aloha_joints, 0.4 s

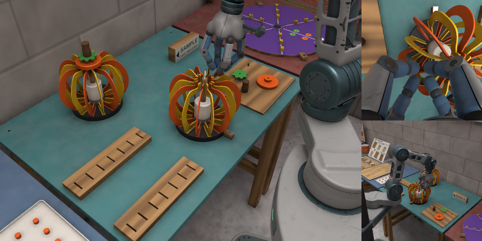R joints 73 -33 6 115 -22 60 -44, 394 -295 177, 8 18 -98, 91 39 14, 17, tips 0 -18 157, 18 0 157, 0 18 157, -18 0 157. Torso joints 579. Base. Camera 249 542 748, 22 -70 -69, -95 -30 1
[1.278, -0.584, 0.102, 2.012, -0.390, 1.051, -0.770, 0.11, 0.000, -0.018, 0.157, 0.018, 0.000, 0.157, 0.000, 0.018, 0.157, -0.018, 0.000, 0.157, 0.579, 0.000, 0.000, 0.000]

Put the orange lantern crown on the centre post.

[1.270, -0.562, 0.078, 1.974, -0.441, 1.112, -0.728, 0.11, 0.000, -0.018, 0.157, 0.018, 0.000, 0.157, 0.000, 0.018, 0.157, -0.018, 0.000, 0.157, 0.579, 0.000, 0.000, 0.000]
